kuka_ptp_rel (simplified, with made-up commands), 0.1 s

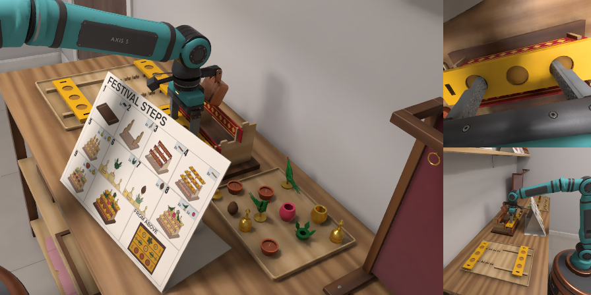R joints -22 10 97 0 72 2, 702 257 864, -1 0 -100, -33 94 0, 97. Base. Camera 520 -745 1543, 23 78 -59, 97 -21 10

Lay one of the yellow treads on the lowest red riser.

PTP_REL {A1 0.01, A2 -0.02, A3 0.08, A4 0.00, A5 -0.07, A6 -0.01}
GRIP(87.5)
